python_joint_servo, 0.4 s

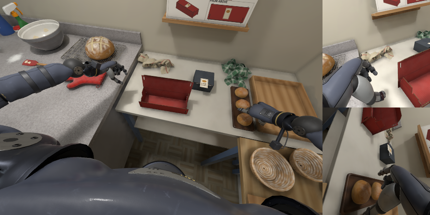R joints 19 79 -44 112 65 -26 -34, 485 -357 86, 40 -22 -89, 51 86 1, 72, tips 15 -12 123, 15 105 123, 6 43 74, -10 40 66, -21 39 60. L joints 35 79 -53 106 87 -23 24, 525 322 156, 11 -48 -87, -99 4 -15, 29, tips 15 -16 125, 15 -77 125, 6 -44 74, -10 -40 66, -21 -39 60. Torso joints 781. Base. Camera 116 15 636, 49 12 -86, 23 -97 0
right.servo_j([0.324, 1.377, -0.775, 1.954, 1.143, -0.454, -0.596])
right.gripper.move(0.072)
right.move_thumb(0.015, -0.012, 0.123)
right.move_index(0.015, 0.105, 0.123)
right.move_middle(0.006, 0.043, 0.074)
right.move_ring(-0.010, 0.040, 0.066)
right.move_little(-0.021, 0.039, 0.060)
left.servo_j([0.608, 1.383, -0.928, 1.859, 1.514, -0.409, 0.411])
left.gripper.move(0.029)
left.move_thumb(0.015, -0.016, 0.125)
left.move_index(0.015, -0.077, 0.125)
left.move_middle(0.006, -0.044, 0.074)
left.move_ring(-0.010, -0.040, 0.066)
left.move_little(-0.021, -0.039, 0.060)
torso.move(0.781)
base.move(0.000, 0.000, 0.000)

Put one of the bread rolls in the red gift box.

right.gripper.move(0.071)
right.move_thumb(0.015, -0.012, 0.124)
right.move_index(0.015, 0.105, 0.124)
right.move_ring(-0.010, 0.040, 0.065)
left.servo_j([0.598, 1.396, -0.930, 1.869, 1.573, -0.439, 0.394])
left.gripper.move(0.030)
left.move_ring(-0.010, -0.039, 0.066)
